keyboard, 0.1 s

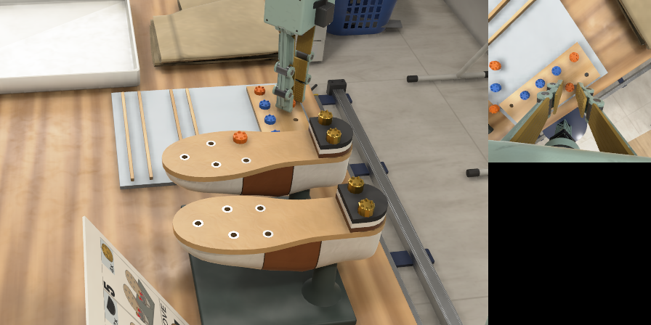R 131 834 1280, 0 100 0, 57 0 82, 33. Base. Camera 1737, 3 62 79, 100 -5 0

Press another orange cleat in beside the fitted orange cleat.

> f1
